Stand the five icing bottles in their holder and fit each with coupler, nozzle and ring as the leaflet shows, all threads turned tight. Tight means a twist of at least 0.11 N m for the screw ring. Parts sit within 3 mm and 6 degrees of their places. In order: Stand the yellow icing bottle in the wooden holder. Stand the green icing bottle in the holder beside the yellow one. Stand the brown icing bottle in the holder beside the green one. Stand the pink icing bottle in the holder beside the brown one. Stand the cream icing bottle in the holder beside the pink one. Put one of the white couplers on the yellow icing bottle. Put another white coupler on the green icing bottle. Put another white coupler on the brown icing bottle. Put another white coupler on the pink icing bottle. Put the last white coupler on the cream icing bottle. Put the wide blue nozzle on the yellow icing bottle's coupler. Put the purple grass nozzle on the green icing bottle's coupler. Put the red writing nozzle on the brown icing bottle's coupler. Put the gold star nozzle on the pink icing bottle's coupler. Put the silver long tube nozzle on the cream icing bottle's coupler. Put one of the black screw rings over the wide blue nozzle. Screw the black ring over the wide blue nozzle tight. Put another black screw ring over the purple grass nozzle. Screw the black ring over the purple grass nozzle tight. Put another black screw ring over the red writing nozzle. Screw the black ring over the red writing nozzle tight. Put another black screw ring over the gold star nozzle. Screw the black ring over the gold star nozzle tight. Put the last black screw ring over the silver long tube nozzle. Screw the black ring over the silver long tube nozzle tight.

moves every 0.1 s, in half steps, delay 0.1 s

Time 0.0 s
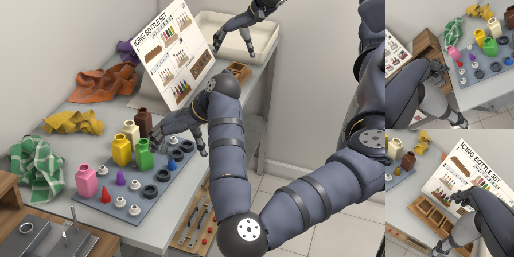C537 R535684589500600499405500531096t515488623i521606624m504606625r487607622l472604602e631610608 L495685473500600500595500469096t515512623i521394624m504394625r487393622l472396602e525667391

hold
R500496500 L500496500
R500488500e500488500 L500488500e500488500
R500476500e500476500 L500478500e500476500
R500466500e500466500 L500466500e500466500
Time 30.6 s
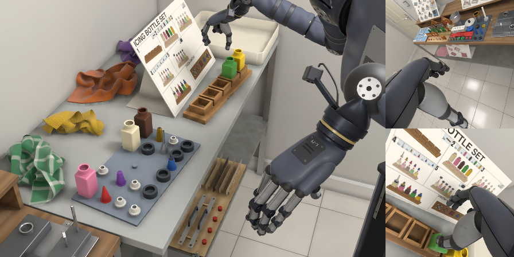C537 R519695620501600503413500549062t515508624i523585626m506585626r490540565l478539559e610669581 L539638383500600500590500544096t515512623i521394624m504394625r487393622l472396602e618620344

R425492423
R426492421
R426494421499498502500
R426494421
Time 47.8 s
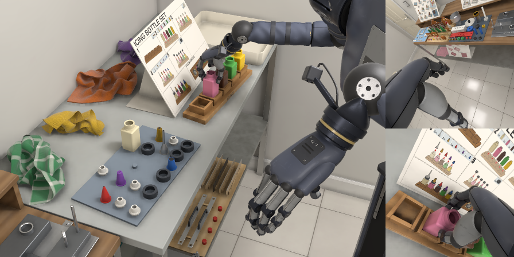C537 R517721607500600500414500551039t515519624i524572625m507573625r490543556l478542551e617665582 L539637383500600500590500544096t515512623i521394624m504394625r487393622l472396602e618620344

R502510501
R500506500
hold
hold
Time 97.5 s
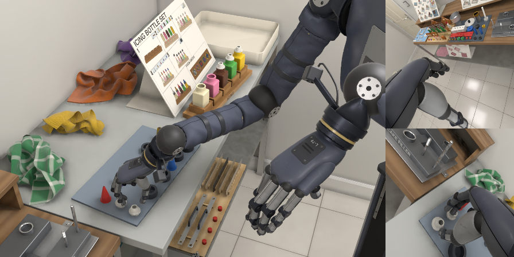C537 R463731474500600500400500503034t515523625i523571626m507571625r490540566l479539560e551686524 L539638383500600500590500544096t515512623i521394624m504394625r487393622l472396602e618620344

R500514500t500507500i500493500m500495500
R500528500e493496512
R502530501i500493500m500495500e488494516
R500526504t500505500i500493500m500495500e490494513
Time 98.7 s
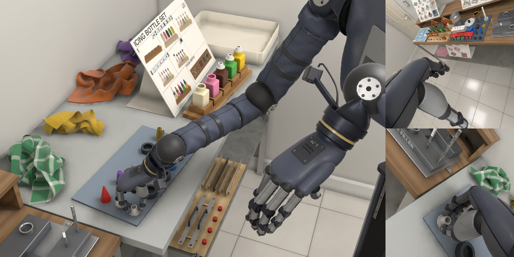C537 R463738474500600500400500502013t515531625i524558626m507558626r490540566l479539560e549685526 L539638383500600500590500544096t515512623i521394624m504394625r487393622l472396602e619620344

R512470526500502500500t501515496i499490498m499495497
R521460553500506500500t501511497i499493498m499496498r500500497l501500497
R531460578500508500500m500497498r500500497
R537464591500508500500l501500497
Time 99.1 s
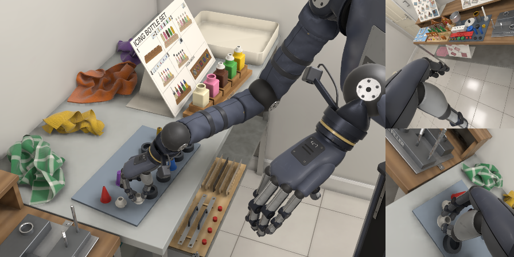C537 R467731485499600500400499506010t514532625i525557626m506558625r491540563l479539557e554687536 L539638382500600500590500544096t515512623i521394624m504394625r487393622l472396602e619620344

R538470594498508499500t502511497i498492497m500496498r500500497
R537476596501510498500t502512497m500495498r499500497l500500498
R539478597501510498500t503513496l500500498
R540478595500510500500r500501497l500500498
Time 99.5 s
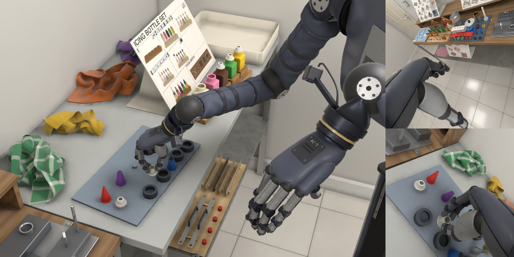C537 R476725506500600500401500513010t514532625i525557626m506558625r490540559l479539554e564687552 L539638383500600500590500544096t515512623i521394624m504394625r487393622l472396602e619620344

R539478597500510500500l500501498e545482575
R539478597501512498500i497491497r500501498e545476572
R539478597501512498500e548474567
R539480597500512500500e554472561
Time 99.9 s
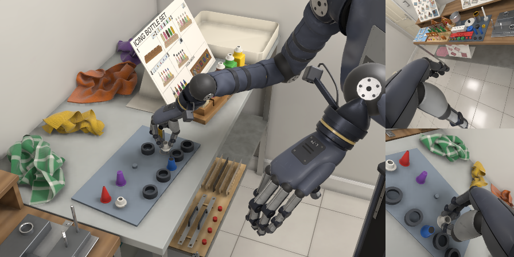C537 R485720527500600500402500521010t514533625i524557626m506558625r490541557l479540552e575682568 L539637383500600500590500544096t515512623i521394624m504394625r487393622l472396602e619620344

R540480595500512500500r500501499l500501499
R540478595500512500500t502511497i498491497m500496498
R539478597501512498500t502509498i498492497m500497499
R539478597501512498500r499502499
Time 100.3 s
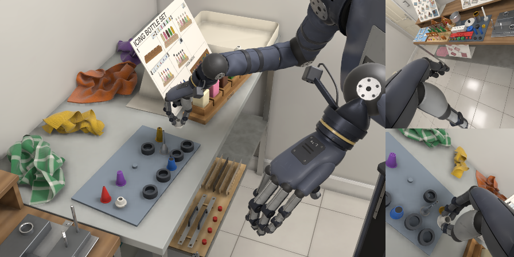C537 R493715548500600499405500530010t514533625i524557626m506558625r490542556l478541551e588675580 L539638383500600500590500544096t515512623i521394624m504394625r487393622l472396602e618620344

R539478597500512500500r499501500
R539480597502512501500t502511497
R540478595502512501500
R540478595501510498500t503512496m500496498e556462523
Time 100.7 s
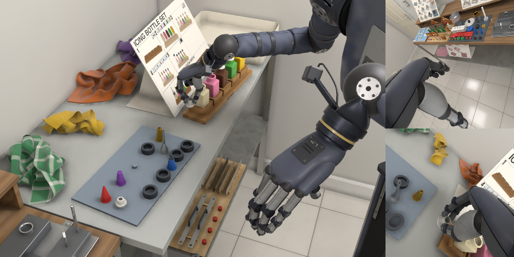C537 R502711569499600500408500539011t514532625i524557626m506558625r490543556l478541551e602668585 L539638383500600500590500544096t515512623i521394624m504394625r487393622l472396602e618620344

R539480597501510498500t503513496i498491497r500501499e553460521
R539480597500510500500t503513496e550462514
R539480597500510500500e548470506
R540484595500510500500e542494489
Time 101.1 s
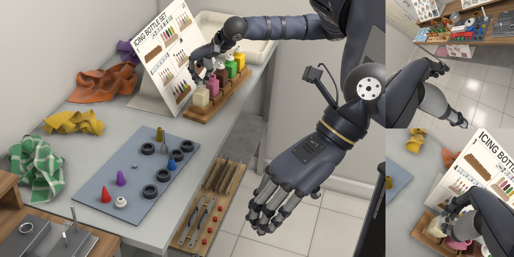C537 R511706590500600499411500545010t515532625i524557626m506558625r490543556l478541551e613660589 L539637383500600500590500544096t515512623i521394624m504394625r487393622l472396602e618620344

R539488590501508498500e534512476
R530496570501506498500e520520475
R519504549e512512484
R510508525502502501500e507504493
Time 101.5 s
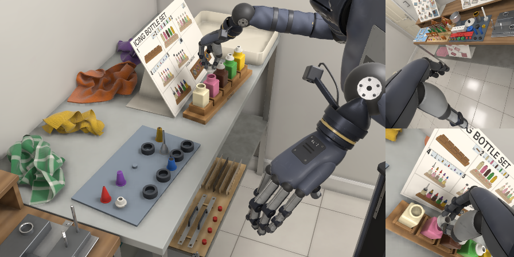C537 R517705606500600499413501549010t515532625i524557626m506558625r490543556l478541551e618662584 L539637383500600500590500544096t515512623i521394624m504394625r487393622l472396602e618620344

hold
R500500500
hold
hold
hold
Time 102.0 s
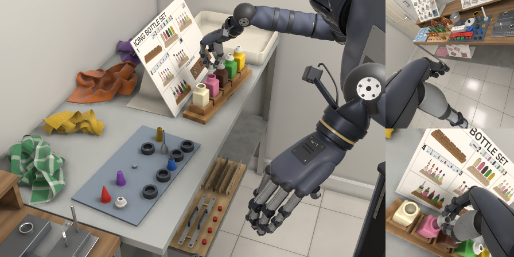C537 R518705607500600500413500550010t515532625i524557626m506558625r490543556l478541551e618662584 L539638383500600500590500544096t515512623i521394624m504394625r487393622l472396602e619620344

R500516500
R501530498
R501534498
R500528500
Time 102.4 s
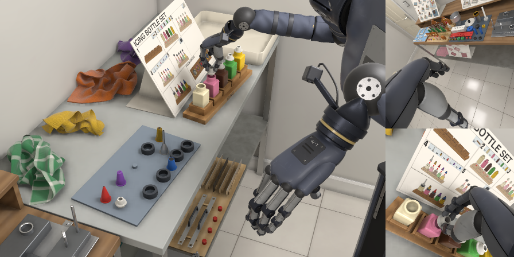C537 R518710607500600500413500550010t515532625i524557626m506558625r490543556l478541551e618664583 L539638383500600500590500544096t515512623i521394624m504394625r487393622l472396602e619620344

R498520499
R500512500
hold
Rt501510498i499492497m500498499
